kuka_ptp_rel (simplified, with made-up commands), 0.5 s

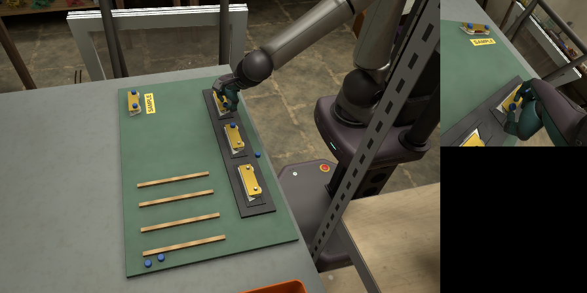R joints -17 11 -16 116 -44 49 100, 457 -88 50, 0 0 -100, 34 -94 0, 13, tips 18 27 107, 18 65 107, 7 45 66, -11 42 59, -22 41 54. Torso joints 507. Base. Camera 655 669 737, -15 -65 -75, -97 23 1

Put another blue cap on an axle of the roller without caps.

PTP_REL {A1 -4.91, A2 4.72, A3 4.53, A4 -7.59, A5 1.72, A6 1.85, A7 0.66}
GRIP(12.6)
SET_thumb({thumb_x -1.0, thumb_y 0.9, thumb_z -1.3})
SET_index({index_x -1.0, index_y 0.1, index_z 1.0})
SET_middle({middle_x 0.0, middle_y -0.1, middle_z 5.5})
SET_ring({ring_x 0.6, ring_y -2.7, ring_z 4.1})
SET_little({little_x 0.8, little_y -1.5, little_z 3.5})
